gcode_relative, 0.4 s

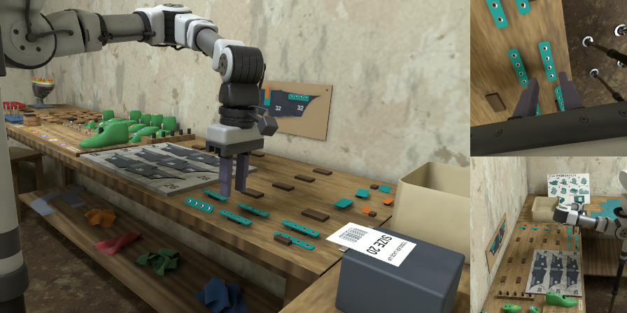R 428 -365 66, 0 1 -100, -99 15 0, 32. Base. Camera -92 -689 280, 82 51 -24, 54 -84 6

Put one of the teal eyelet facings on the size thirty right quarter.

G91 G1 X-2.2 Y-6.3 Z-15.0
